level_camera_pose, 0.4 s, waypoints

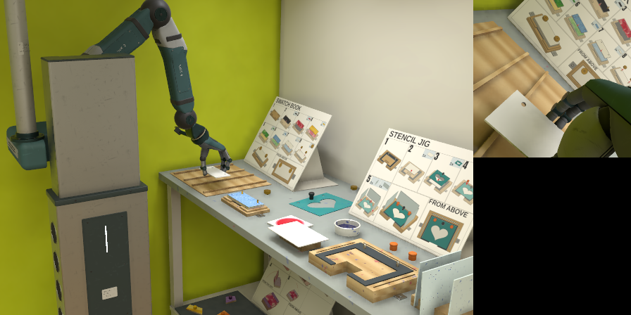R -78 620 2019, 1 100 1, 87 -1 50, 55, tips 15 10 124, 21 81 126, 4 80 125. Base. Camera 683, 0 27 96, 100 0 0
R481655755501600501587499550055t500500500i500500500m500500500 B500500500

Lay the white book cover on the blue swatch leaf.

R481655755501600500586499551040t500504500i500498500m500498500 B496500500
